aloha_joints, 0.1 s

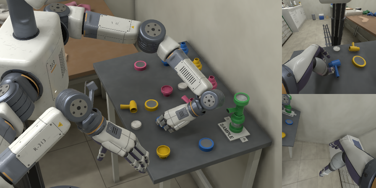R joints 114 88 -83 135 85 -86 47, 400 -330 319, 0 0 -100, 100 0 0, 96, tips 15 -12 123, 21 106 124, 4 106 125, -13 107 122, -28 104 102. L joints 81 8 -111 49 132 -105 -92, 477 105 46, -38 41 -83, 78 62 -5, 22, tips 15 -21 125, 15 -73 125, 7 -43 74, -10 -41 66, -22 -39 60. Torso joints 738. Base. Camera 561 -1046 1186, -11 74 -66, 99 14 -1
[1.409, 0.146, -1.945, 0.853, 2.305, -1.841, -1.611, 0.23, 0.015, -0.021, 0.125, 0.015, -0.073, 0.125, 0.007, -0.043, 0.074, -0.010, -0.041, 0.066, -0.022, -0.039, 0.060, 1.997, 1.544, -1.456, 2.360, 1.492, -1.501, 0.819, 1.00, 0.015, -0.012, 0.123, 0.021, 0.106, 0.124, 0.004, 0.106, 0.125, -0.013, 0.107, 0.122, -0.028, 0.104, 0.102, 0.738, 0.000, 0.000, 0.000]

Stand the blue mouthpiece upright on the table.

[1.366, 0.118, -1.947, 0.788, 2.278, -1.839, -1.647, 0.16, 0.015, -0.026, 0.125, 0.015, -0.068, 0.125, 0.007, -0.043, 0.075, -0.010, -0.041, 0.065, -0.021, -0.039, 0.060, 1.998, 1.543, -1.456, 2.361, 1.492, -1.502, 0.820, 1.00, 0.015, -0.012, 0.123, 0.021, 0.106, 0.124, 0.004, 0.106, 0.125, -0.013, 0.107, 0.122, -0.028, 0.104, 0.102, 0.738, 0.000, 0.000, 0.000]
